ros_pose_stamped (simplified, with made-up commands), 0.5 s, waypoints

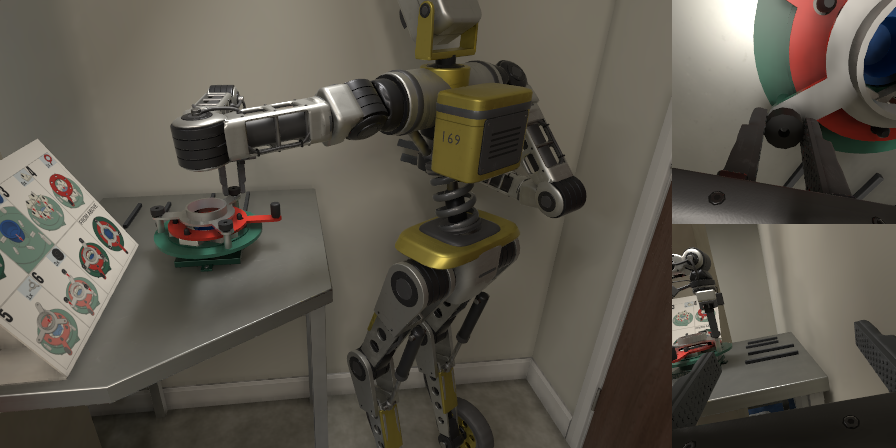R 256 -111 138, 60 76 25, 78 -63 5, 110. L 334 368 114, 0 0 -100, 23 97 0, 29. Base. Camera -626 771 514, 72 -53 -44, -59 -80 -1
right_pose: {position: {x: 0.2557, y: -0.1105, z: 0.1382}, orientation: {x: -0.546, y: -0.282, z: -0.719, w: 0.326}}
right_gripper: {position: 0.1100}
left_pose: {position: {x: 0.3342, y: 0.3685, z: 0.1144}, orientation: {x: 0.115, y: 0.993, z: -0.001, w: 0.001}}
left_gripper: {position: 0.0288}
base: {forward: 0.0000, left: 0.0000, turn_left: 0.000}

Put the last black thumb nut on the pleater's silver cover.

right_pose: {position: {x: 0.2558, y: -0.1103, z: 0.1382}, orientation: {x: -0.546, y: -0.282, z: -0.719, w: 0.326}}
left_pose: {position: {x: 0.3342, y: 0.3685, z: 0.1134}, orientation: {x: 0.159, y: 0.987, z: -0.001, w: 0.001}}
left_gripper: {position: 0.0000}
